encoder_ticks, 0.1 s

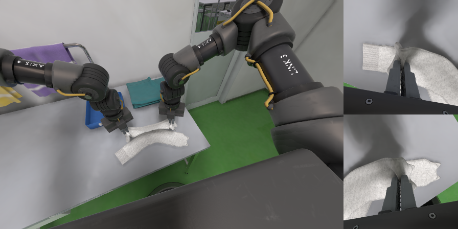R joints 110 13 -119 116 -60 8 33, 448 -107 914, 0 1 -100, -39 -92 -1, 4. L joints 109 16 -118 116 -62 7 34, 451 127 913, 0 0 -100, 43 -90 0, 4. Torso joints 710. Base. Head -15 52. Camera 123 -19 1399, 59 -16 -79, -26 -97 0
3301,2191,694,3365,1370,2134,2425,4,3292,2225,702,3372,1345,2127,2429,4,710,0,0,2048,1878,2640

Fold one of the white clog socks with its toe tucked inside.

3298,2189,694,3363,1371,2131,2425,7,3290,2212,699,3360,1338,2139,2429,0,710,0,0,2048,1878,2640
